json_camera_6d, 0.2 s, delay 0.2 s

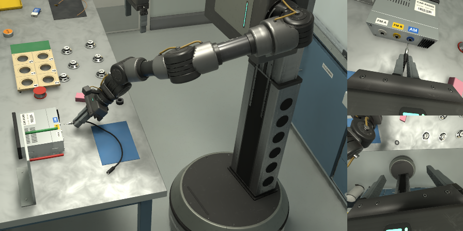R -134 -333 2029, -6 76 65, -47 -59 65, 110. L -339 24 2040, -71 64 28, -29 -64 71, 10. Camera 2250, 5 -76 -65
{"right": {"position": [-0.134, -0.333, 2.029], "rotation": [-0.879, 0.272, -0.392, -0.474, -0.595, 0.649], "gripper": 0.110}, "left": {"position": [-0.339, 0.024, 2.040], "rotation": [-0.638, -0.425, -0.642, -0.291, -0.639, 0.712], "gripper": 0.010}}

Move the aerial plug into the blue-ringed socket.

{"right": {"position": [-0.134, -0.332, 2.028], "rotation": [-0.879, 0.273, -0.392, -0.474, -0.595, 0.649], "gripper": 0.110}, "left": {"position": [-0.345, 0.022, 2.042], "rotation": [-0.639, -0.424, -0.642, -0.291, -0.639, 0.712], "gripper": 0.000}}
